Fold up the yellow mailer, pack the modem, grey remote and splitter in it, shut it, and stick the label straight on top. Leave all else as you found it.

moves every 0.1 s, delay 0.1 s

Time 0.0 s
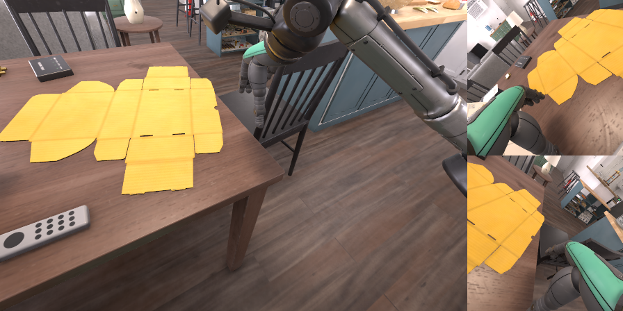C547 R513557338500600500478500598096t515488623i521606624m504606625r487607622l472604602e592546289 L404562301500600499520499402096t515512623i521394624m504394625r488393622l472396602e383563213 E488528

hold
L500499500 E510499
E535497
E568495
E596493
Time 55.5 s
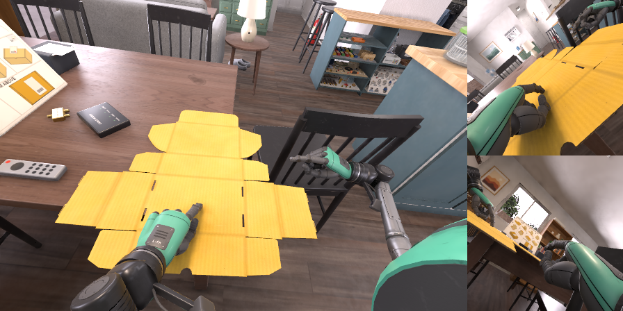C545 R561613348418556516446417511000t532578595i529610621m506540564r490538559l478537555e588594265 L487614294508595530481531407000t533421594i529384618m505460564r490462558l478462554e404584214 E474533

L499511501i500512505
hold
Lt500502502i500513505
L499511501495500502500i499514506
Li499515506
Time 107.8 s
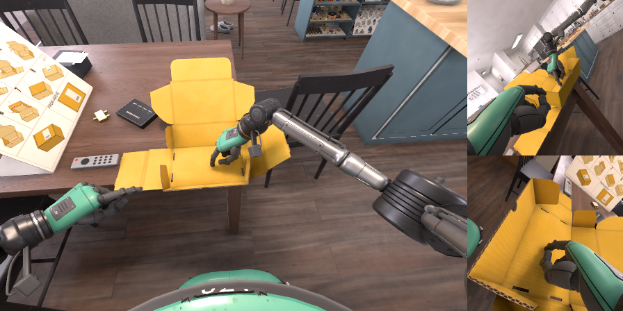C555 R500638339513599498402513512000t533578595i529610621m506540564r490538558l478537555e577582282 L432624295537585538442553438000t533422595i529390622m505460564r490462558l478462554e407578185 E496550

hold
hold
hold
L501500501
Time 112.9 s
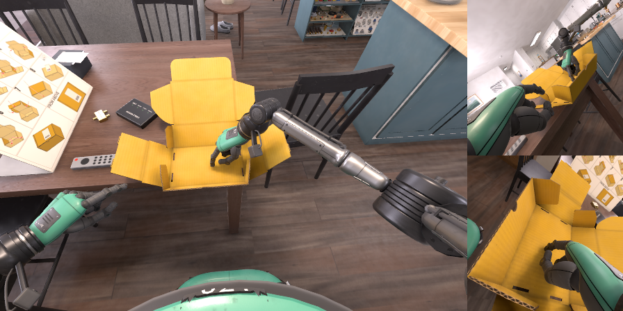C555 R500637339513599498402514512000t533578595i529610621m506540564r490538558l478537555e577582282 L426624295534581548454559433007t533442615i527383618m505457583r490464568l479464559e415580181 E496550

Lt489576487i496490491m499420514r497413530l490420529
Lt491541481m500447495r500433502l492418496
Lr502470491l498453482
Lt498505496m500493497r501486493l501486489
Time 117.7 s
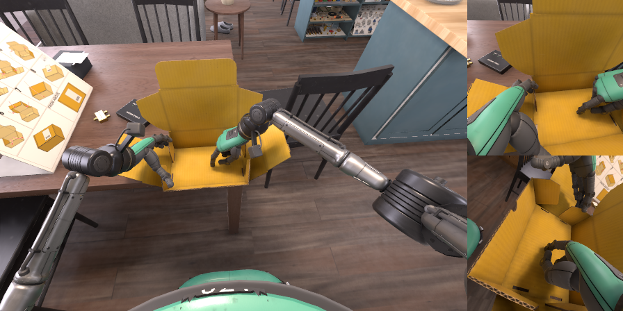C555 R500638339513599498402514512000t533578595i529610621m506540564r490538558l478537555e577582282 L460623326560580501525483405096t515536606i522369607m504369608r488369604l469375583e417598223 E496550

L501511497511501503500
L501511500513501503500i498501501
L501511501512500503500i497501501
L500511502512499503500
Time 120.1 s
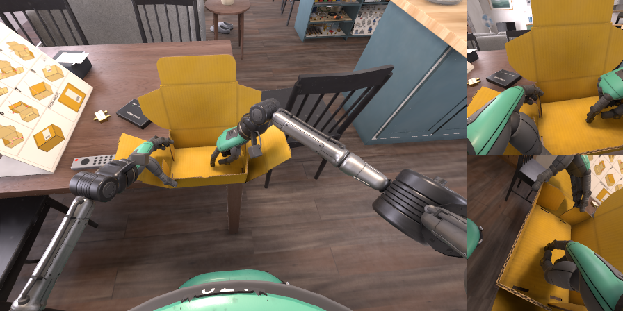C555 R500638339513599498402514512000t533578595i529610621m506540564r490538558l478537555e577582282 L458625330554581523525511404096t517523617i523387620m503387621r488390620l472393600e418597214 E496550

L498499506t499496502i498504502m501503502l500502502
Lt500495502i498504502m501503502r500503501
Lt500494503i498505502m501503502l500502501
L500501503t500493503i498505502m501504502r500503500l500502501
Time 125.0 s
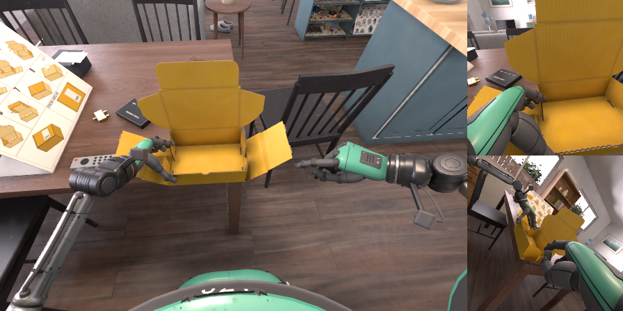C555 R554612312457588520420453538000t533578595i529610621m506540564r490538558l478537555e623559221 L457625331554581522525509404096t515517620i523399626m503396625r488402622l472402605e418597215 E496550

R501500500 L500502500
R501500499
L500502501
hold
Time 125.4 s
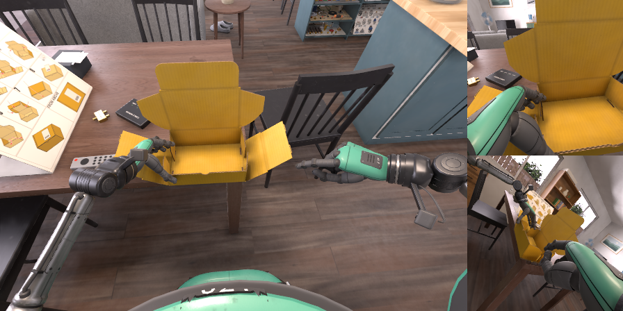C555 R554612312457588520420453538000t533578595i529610621m506540564r490538558l478537555e623559221 L457626331554581522525509404096t515517620i523399626m503396625r488402622l472402605e418597215 E496550

hold
Rt500499501
Rt499487514i498499501m500498510r500498504
Rt494461528i495498502m499508537r500496522l502496510
Rt489427528i493496502m499536555r498522555l500503537
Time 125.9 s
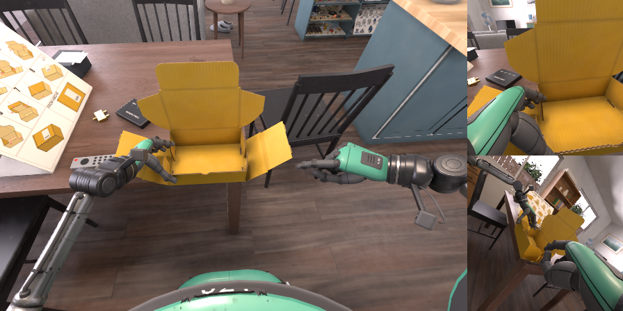C555 R554612311457588520420453538000t533575599i528609622m506539567r490537559l478537555e623559221 L457626331554581522525509404096t515517620i523399626m503396625r488402622l472402605e418597215 E496550

Rt487433516i494497502m497558547r496559558l496535552
Rt487449501i497498501m499557523r498571536l489566535
Rt492474496m501531506l493560511
Rm500515499l500531496
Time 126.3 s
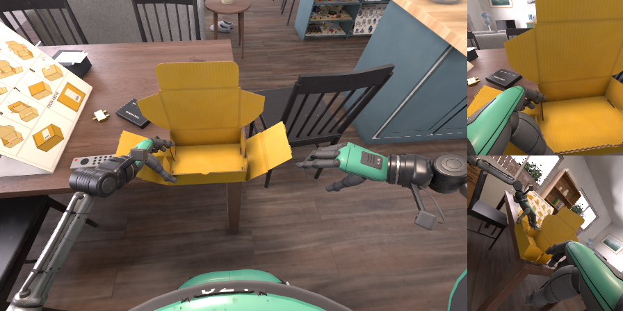C555 R554612311457588519420453538084t519500626i521607624m504592626r487587624l471568609e623559221 L457626331554581522525509404096t515517620i523399626m503396625r488402622l472402605e418597215 E496550

Rr500506498l502512495
Rr500502499l502506497
hold
hold
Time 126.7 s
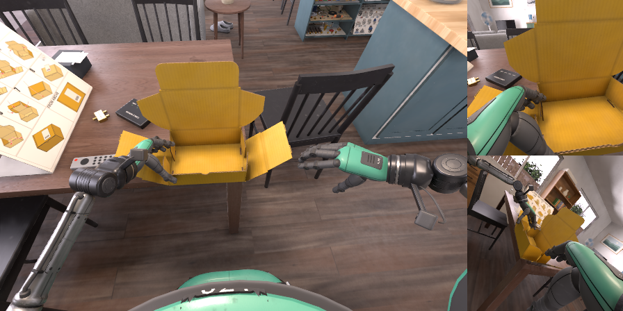C555 R554612311457588520420453538096t515488623i521603625m504606625r488606622l472602604e623559221 L457626331554581522525509404096t515517620i523399626m503396625r488402622l472402605e418597215 E496550

hold
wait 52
R500509495503504505500t500505501i500497500m500496500r500496500l500497502
R500518489506508510500m500495500r500495500
R499522486508510512500i500499500m500499500r500495500l500497502
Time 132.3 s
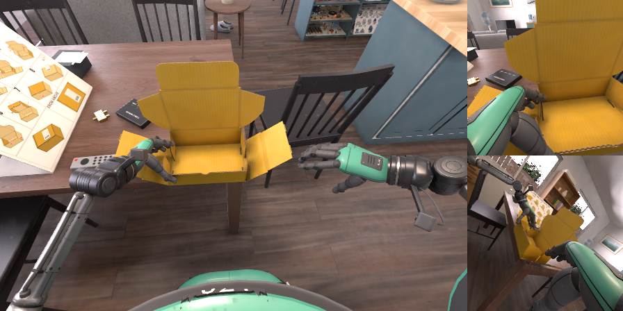C555 R554614311455587522422450539096t515489623i521602625m504606625r488606622l472604602e621561218 L457626331554581522525509404096t515517620i523399626m503396625r488402622l472402605e418597215 E496550

R499522487508511512500t500509502i500501500m500499501l500498501
R498523489508510512500t499500500i500504498m500498500 L500502500
R498525492508510512500e459528478
R497529498508509512500
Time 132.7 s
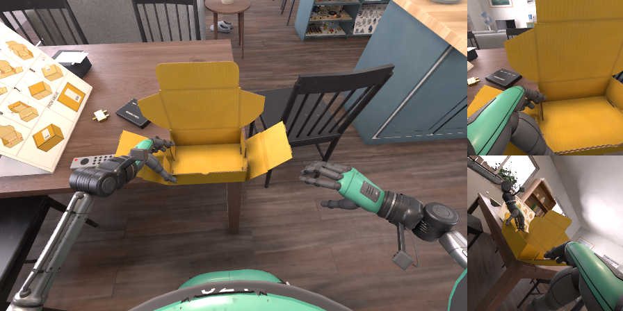C555 R553623306445574540440432542088t515497625i521598627m504602626r488601621l472600604e604576202 L457626331554581522525509404096t515517620i523399626m503395625r488402622l472402605e418597216 E496550

R497534504508507512500m500499500 L500503501
R497539514509505511500
R495539522508502509500t500504500m500497500r500497500l500501500
R491524527505500506500i501503498m500496500r500496500l500499500
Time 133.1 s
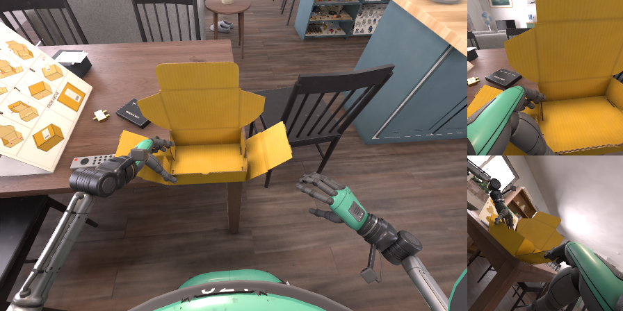C555 R552636308438557555458418538090t515493624i520596627m504600625r488601621l472600604e586590203 L457626332554581522525509404096t515517620i523399626m503395625r488402622l472402605e418597216 E496550

R487508528501499502500l500498501e496511529
R486500527500498500500l500497501e501506524 L500502500
R487497527500498499500t500503500i500501498m500497500r500497500l500498501e500505523
R488491523499496498500t500506500i500497498m500495500r500495500l500495502
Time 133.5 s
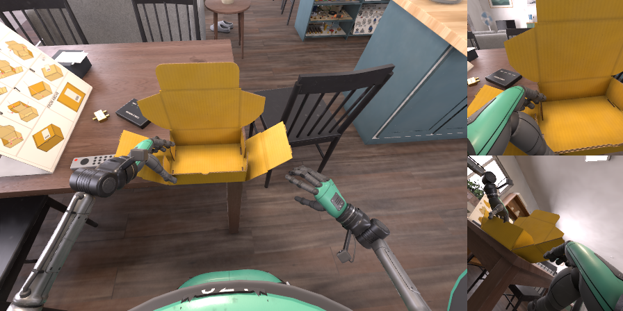C555 R547642319435550557463413533084t515497624i521596627m504597625r488597621l472597606e582597217 L457626331554581522525509404096t515517620i523399626m503395625r488402622l472402605e418597215 E496550

R489484518498493497500i500506498m500495500r500495500l500495502
R491476513496490496500t500505500i500509499m500495500r500495500 L501503500
R492471510496488494500t500505500m500493500r500493500l500495501
R492473509496487494500t500505500m500495500l500495500
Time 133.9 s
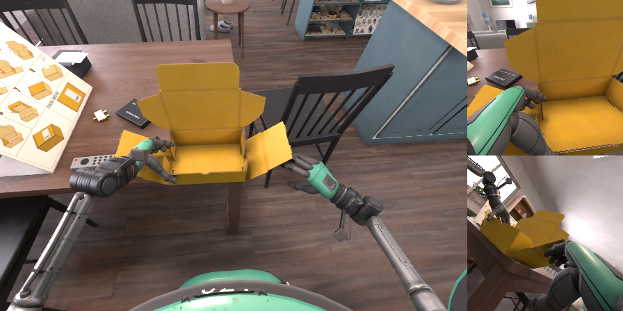C555 R541636328431554548456416531078t515503624i521602625m504591625r488591621l473591609e586597225 L457626332554581522525509404096t515517620i523399626m503395625r488402622l472402605e418598215 E496550

R491476509497486494500t500505500i500501500m500495500r500495500l500496500 L500502500
R491478510497484494500t500505500m500495500r500495500l500497500e521487530
R490480510497484494500t500504500m500495500r500495500l500496500e518487534
R488481510498484493500t500504500m500495500r500495500l500496500 L500503501
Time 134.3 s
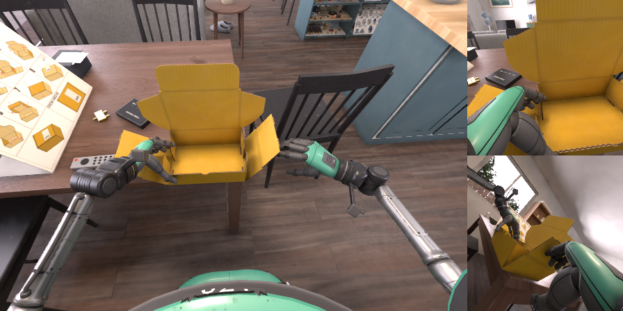C555 R537625331428563530442422524069t515509624i521602625m504584625r488584621l473585609e596592235 L457626331554581522525509404096t515517620i523399626m503395625r488402622l472402605e418597215 E496550

R485482510498484493500t500504500m500496500
R482482510498485492500t500499500m500499500r500506500l500502500 L500502500
R479483510498485492500t501510499i500495501m500498499l500507500
R475486510499486491500t502524496i500487503m500494499r500505500
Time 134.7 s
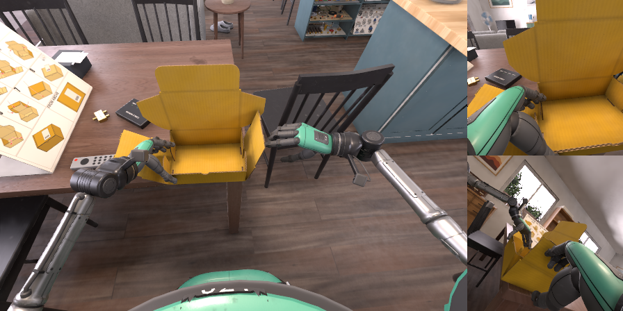C555 R530618334431571511429430511062t515513624i521602625m504579625r488581622l473582609e599587250 L457626331554581522525509404096t515517620i523399626m503395625r488402622l472402605e418597215 E496550

R471489508500487490500t503538489i499480503m500489498l500503500 L500502501
R469492505500490488500t503534487i499481500m500489498r500497500l500498500
R469494502500493486500t502520491i500485497r500494500l500494500
R472497500500497484500t497467509i501503496m500509502r500493500l500494500 L500502500
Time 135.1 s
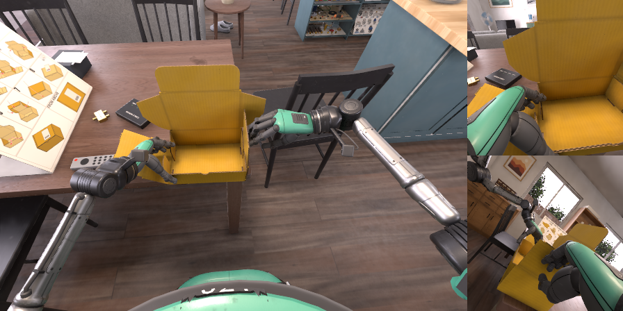C555 R519613337442581497419442497011t518548615i520579629m504569623r488585622l472587609e595584265 L457626331554581522525509404096t515517620i523399626m503395625r488402622l472402605e418597215 E496550

R474501499501499483500i501505497
R478505499502500483500r500498500
R481509499502500483500i500505500e494491516
R483514499501500483500m500503500r499500500 L500503500
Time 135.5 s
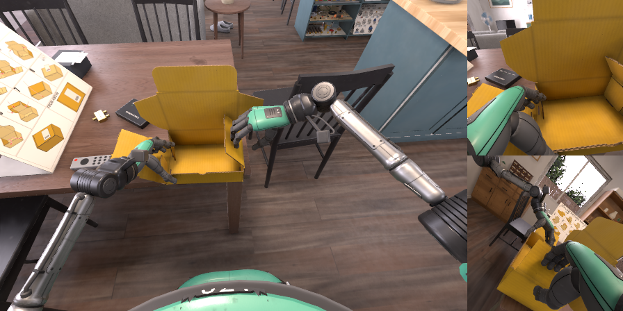C555 R509614336464593497407464493042t515518624i521576625m504576625r488579621l472581609e592581273 L457627331554581522525509404096t515517620i523398626m502394625r488402622l472402605e418597215 E496550

R486516499501500484500i500504501r500501500
R491511500501500490500i500504501
Rm500502501 L501502500
L501502500
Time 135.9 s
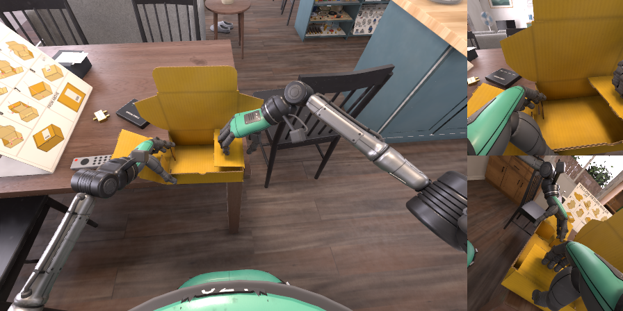C555 R504620336485599498401485492048t514515624i521579625m504578625r488579621l472581609e588578278 L457627332554581522525509404096t515517620i523398626m502395625r488402622l472402605e418598215 E496550

R501501500 Li498496498m502495498r500488498l500496498
Ri500499500 Li498492496m502494498r500486497l500489493
Ri500498500 Li498492496
Rm500501501 L500502500
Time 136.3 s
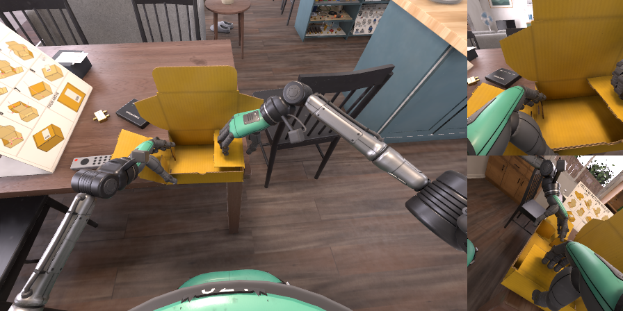C555 R504620336485599499401485492049t514515624i521581626m504579625r488579621l472581609e588578278 L457627331554581522525509404096t515517620i523397625m503392623r488392620l472397603e418598215 E496550

Lt500501500i498494497m502498500
L500502501i497493497m502498500
R497506498500501500500 Li497493496
R494512497500502500500 Li497493495
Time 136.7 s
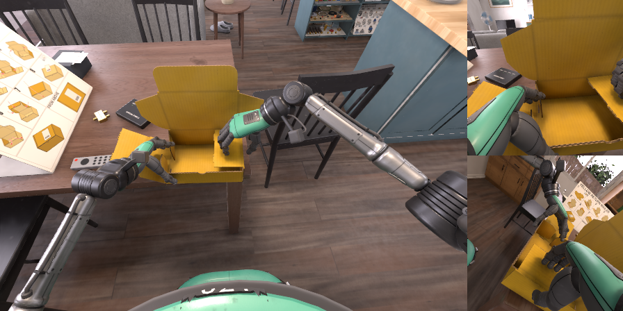C555 R504620336485599499401485492049t514515624i521579626m504579625r488579621l472581609e588578278 L457627331554581522525509404096t515517620i523393624m503388622r488388619l472391599e418598215 E496550

R496510497 Li497494495
Li496493495m503502501
L501502500i496495496m503504501
R500501500499500500500 Lm503506502
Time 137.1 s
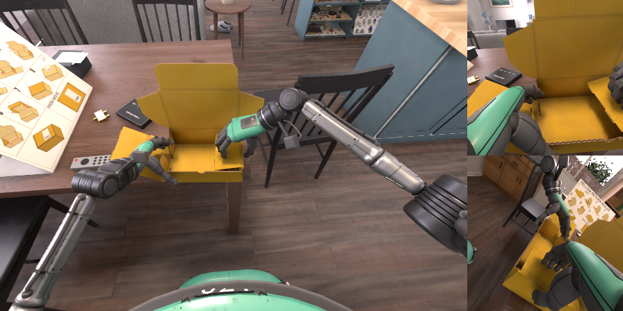C555 R502623335485599499401485494049t514515624i521579626m504579625r488579621l472581609e587580277 L457628331554581522525509404096t515517620i523388620m503384621r488388619l472391599e418598215 E496550

Li495498498m504507502
Li495496498m504509502
R500501500500500500500 L501502501m504510502
R500502500 Li495496499m504511503
R500506500499500500500 Li494497499m505511503
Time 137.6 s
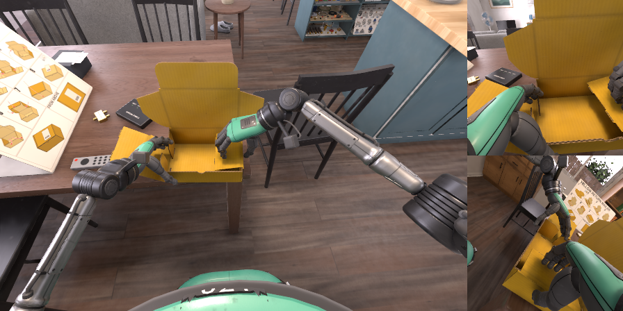C555 R502623335486599499401486494049t514515624i521579626m504579625r488579621l472581609e587580278 L457628332554581522525510404096t515518620i523388619m502384621r488388619l472391599e418598215 E496550

R500512500497500500500 Li494498500m505512503
R501516500494500500500t501503500i500498500m500499500r500499500l500499500 Li494500500m505513503
R502516501492499501500t501508499i500495499m500497499r500494500l500494500 Lm505513503
R502514502492499502500l500494500 L501502500i493498499m506512503
